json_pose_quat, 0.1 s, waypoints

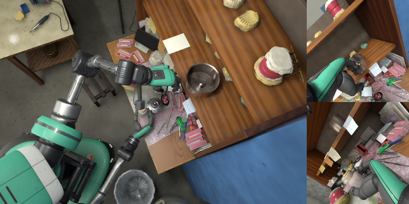R 377 460 835, -49 87 1, 87 49 -1, 40, tips 16 19 125, 20 73 126, 4 74 125, -12 74 122, -28 70 109. L 474 502 1142, 14 10 -99, -80 -57 -17, 28, tips 15 -25 124, 24 -68 125, 7 -69 126, -10 -40 66, -22 -39 60. Camera 544 203 1922, -12 28 -95, 92 39 0
{"right": {"position": [0.377, 0.460, 0.835], "rotation": [0.614, -0.357, -0.608, -0.355], "gripper": 0.040, "thumb": [0.016, 0.019, 0.125], "index": [0.020, 0.073, 0.126], "middle": [0.004, 0.074, 0.125], "ring": [-0.012, 0.074, 0.122], "little": [-0.028, 0.070, 0.109]}, "left": {"position": [0.474, 0.502, 1.142], "rotation": [0.077, -0.885, 0.458, -0.038], "gripper": 0.028, "thumb": [0.015, -0.025, 0.124], "index": [0.024, -0.068, 0.125], "middle": [0.007, -0.069, 0.126], "ring": [-0.010, -0.040, 0.066], "little": [-0.022, -0.039, 0.060]}}

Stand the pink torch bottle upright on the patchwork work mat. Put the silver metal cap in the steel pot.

{"right": {"position": [0.376, 0.460, 0.830], "gripper": 0.025, "thumb": [0.016, 0.037, 0.121], "index": [0.021, 0.064, 0.123], "middle": [0.004, 0.069, 0.124], "ring": [-0.013, 0.072, 0.122], "little": [-0.027, 0.069, 0.109]}, "left": {"rotation": [0.079, -0.885, 0.458, -0.034], "index": [0.024, -0.067, 0.125], "middle": [0.007, -0.068, 0.126], "little": [-0.021, -0.039, 0.060]}}
